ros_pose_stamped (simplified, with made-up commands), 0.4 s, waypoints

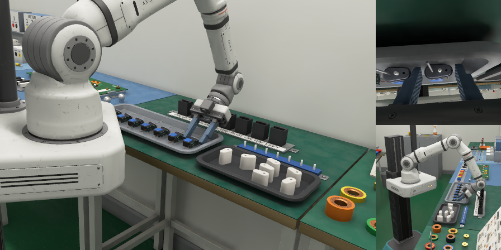R 402 206 821, -60 -49 -63, 63 -78 0, 46. Base. Camera 97 -739 1212, 27 90 -33, 96 -26 7
pose: {position: {x: 0.4021, y: 0.2056, z: 0.8206}, orientation: {x: 0.852, y: 0.300, z: -0.404, w: 0.142}}
gripper: {position: 0.0458}
base: {forward: 0.0000, left: 0.0000, turn_left: 0.000}

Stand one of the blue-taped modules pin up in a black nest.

pose: {position: {x: 0.4016, y: 0.2051, z: 0.8201}, orientation: {x: 0.852, y: 0.300, z: -0.405, w: 0.142}}
gripper: {position: 0.0317}
